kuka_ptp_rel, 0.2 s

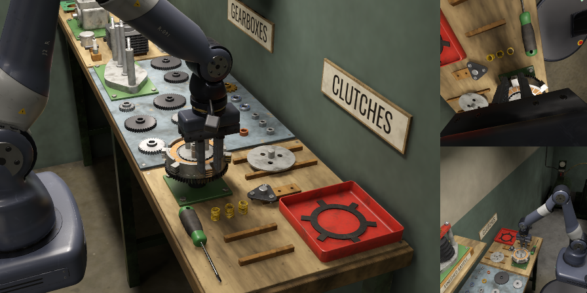R joints -3 30 103 0 47 95, 440 22 101, 0 -1 -100, -100 2 0, 23. Torso joints 478. Base. Camera 83 -880 715, 33 79 -51, 92 -39 0

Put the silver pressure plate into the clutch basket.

PTP_REL {A1 -0.06, A2 -0.58, A3 -0.11, A4 0.00, A5 0.68, A6 0.05}
